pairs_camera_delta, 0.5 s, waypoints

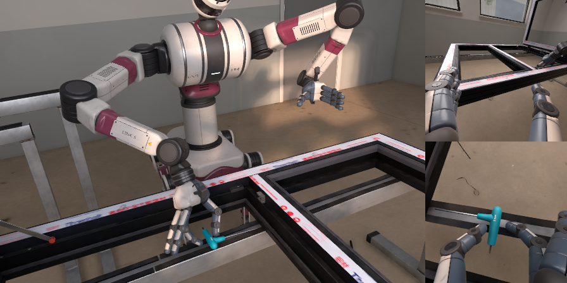R -15 242 810, 37 93 -2, -79 31 -53, 33, tips 0 -26 145, 23 102 129, 0 25 147, -23 102 129. L 400 -145 1170, -6 53 -85, -100 3 9, 126, tips 0 76 145, 23 -74 147, 0 -74 147, -23 -74 147. Camera 1185, -8 -91 -41

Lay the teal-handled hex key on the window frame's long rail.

R: position x=+2 y=+1 z=+1 rotation rx=-0.1 ry=-0.1 rz=+0.2 grip=-26 thumb thumb_x=+0 thumb_y=+7 thumb_z=+0 index index_x=+0 index_y=+1 index_z=+0 middle middle_x=+0 middle_y=-10 middle_z=+0 ring ring_x=+0 ring_y=+0 ring_z=+0 | L: position x=+0 y=+0 z=+0
